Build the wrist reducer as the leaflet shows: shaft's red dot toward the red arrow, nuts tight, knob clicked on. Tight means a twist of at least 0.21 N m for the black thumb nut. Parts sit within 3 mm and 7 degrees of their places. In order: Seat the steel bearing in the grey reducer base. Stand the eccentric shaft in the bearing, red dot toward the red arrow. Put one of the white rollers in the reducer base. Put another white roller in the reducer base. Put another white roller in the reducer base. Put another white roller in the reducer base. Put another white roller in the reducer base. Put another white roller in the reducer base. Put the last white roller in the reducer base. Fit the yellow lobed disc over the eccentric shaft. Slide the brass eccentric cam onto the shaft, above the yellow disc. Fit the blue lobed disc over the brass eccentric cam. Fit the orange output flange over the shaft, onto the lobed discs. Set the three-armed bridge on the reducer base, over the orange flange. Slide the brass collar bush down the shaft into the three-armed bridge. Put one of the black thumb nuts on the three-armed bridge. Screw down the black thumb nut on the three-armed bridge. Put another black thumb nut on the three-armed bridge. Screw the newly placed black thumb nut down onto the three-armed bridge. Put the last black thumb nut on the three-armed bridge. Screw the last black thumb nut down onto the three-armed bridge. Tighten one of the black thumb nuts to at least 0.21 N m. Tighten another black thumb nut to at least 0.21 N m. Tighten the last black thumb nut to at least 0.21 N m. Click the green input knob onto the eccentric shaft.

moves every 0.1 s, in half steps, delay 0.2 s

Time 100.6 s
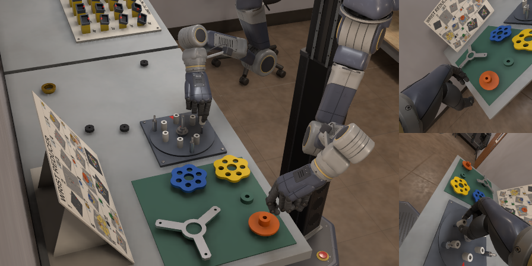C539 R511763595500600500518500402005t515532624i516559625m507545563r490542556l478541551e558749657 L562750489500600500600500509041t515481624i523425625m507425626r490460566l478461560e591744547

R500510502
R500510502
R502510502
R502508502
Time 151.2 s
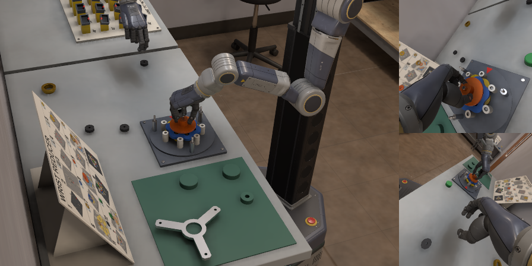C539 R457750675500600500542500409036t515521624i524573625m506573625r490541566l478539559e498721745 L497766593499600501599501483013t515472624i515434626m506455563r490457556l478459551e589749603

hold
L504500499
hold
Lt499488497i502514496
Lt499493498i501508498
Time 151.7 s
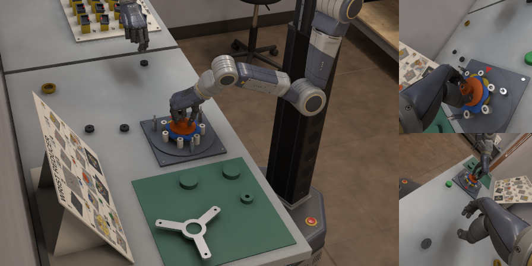C539 R457750675500600500542500409036t515521624i524573625m506573625r490541566l478539559e498721745 L497767593499600501599501483013t515472624i515434626m506455563r490457556l478459551e589749604

L502502502t500499500i500501500
Lt501501500i500499500
Lt501502500i500497500
Lt500503500i500496500
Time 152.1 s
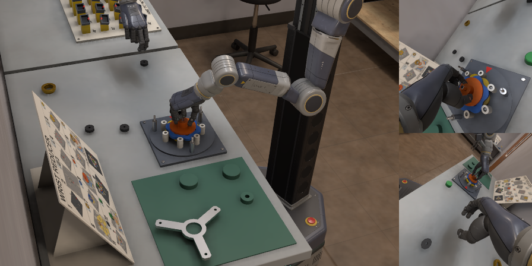C539 R457750675500600500542500409036t515521624i524573625m506573625r490541566l478539559e498721745 L497767593499600501599501484015t515473625i515433626m506455563r490457556l478459551e590749604

Lt500507500i500493500m500501502r500501502l500501502
Lt500508500m500501506r500501504l500501503
L504496499t500508500m500502507r500501503
L503482497m500501507r500501506l501501505
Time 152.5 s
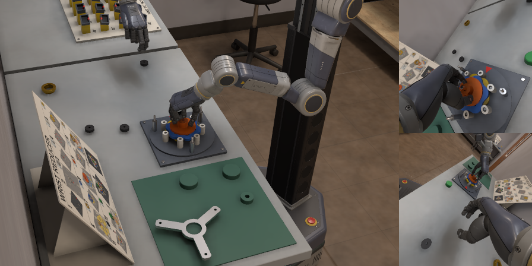C539 R457750675500600500542500409036t515521624i524573625m506573625r490541566l478539559e498721745 L497767593499600501599501483022t515478624i515427626m506456564r490458557l478459552e590749604

L503460495t500501500m500500505
L505450474500498502500t500498500r500501504l500501504
L509452437500492500500m500499502r500500502
L513468401500488500500r500500502
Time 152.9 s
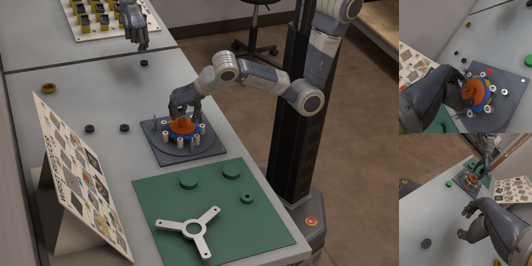C539 R457750675500600500542500409036t515521624i524573625m506573625r490541566l478539559e498721745 L497762592499600501599501483028t515484624i515425626m506457573r490460564l479461558e588748603

L516490382500484500500
L516506376500482500500l501500501
L516510374500480500500
L518512373500478498500
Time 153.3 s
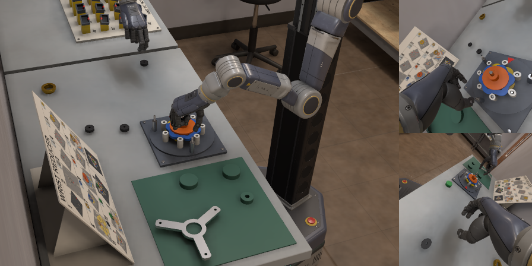C539 R457750675500600500542500409036t515521624i524573625m506573625r490541566l478539559e498721745 L499757569499600501600501494027t515482624i515424626m506456574r490460566l478461559e584746596

L518512373498476500500
L518510373498476500500
L516510374498478500500
L516510374498478500500
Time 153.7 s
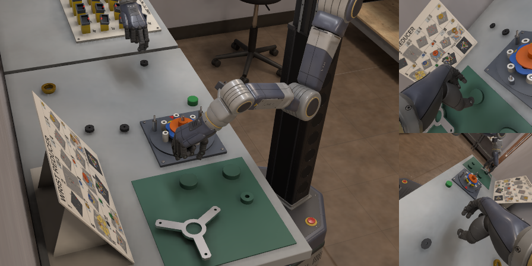C539 R457750675500600500542500409036t515521624i524573625m506573625r490541566l478539559e498721745 L502760541499600501599501511027t515482624i515424626m506456574r490460566l479461560e582741587

L516512374498480500500
L516510376498482500500
L516510382498484500500
L512516405498486498500
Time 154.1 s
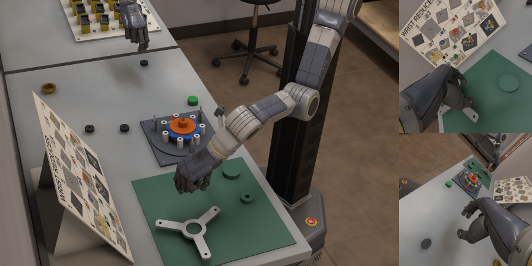C539 R457750675500600500542500409036t515521624i524573625m506573625r490541566l478539559e498721745 L504763513500600501597500526027t515482624i515424626m506456574r490460566l479461560e578733576

L508526443
L505526474
L503512493498498500500
hold
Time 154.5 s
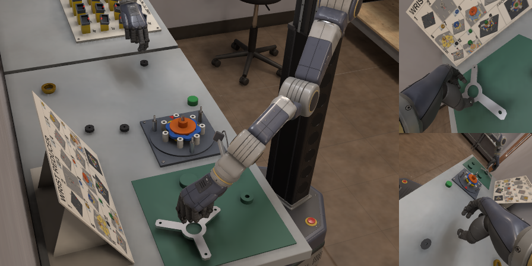C539 R457750675500600500542500409036t515521624i524573625m506573625r490541566l478539559e498721745 L506767495500600501594499534027t515482624i515424626m506456574r490460566l479461560e574721565

L501500504
hold
hold
hold
